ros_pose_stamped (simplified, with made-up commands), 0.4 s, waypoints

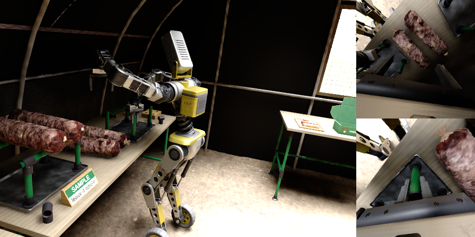R 305 116 147, 1 0 -100, 31 95 0, 24. L 381 348 388, 0 0 -100, 64 77 0, 110. Base. Camera -734 1470 732, 44 -85 -30, -87 -49 11
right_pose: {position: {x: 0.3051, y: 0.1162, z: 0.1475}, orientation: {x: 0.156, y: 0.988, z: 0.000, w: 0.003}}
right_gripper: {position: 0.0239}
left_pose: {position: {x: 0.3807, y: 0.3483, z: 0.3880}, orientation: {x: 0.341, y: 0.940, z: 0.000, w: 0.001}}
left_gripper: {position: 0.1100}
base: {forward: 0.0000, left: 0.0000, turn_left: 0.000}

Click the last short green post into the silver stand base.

right_pose: {position: {x: 0.3061, y: 0.1163, z: 0.1303}, orientation: {x: 0.156, y: 0.988, z: -0.001, w: -0.001}}
right_gripper: {position: 0.0148}
left_pose: {position: {x: 0.3814, y: 0.3488, z: 0.3876}, orientation: {x: 0.341, y: 0.940, z: -0.001, w: 0.000}}
base: {forward: -0.0001, left: 0.0000, turn_left: 0.000}
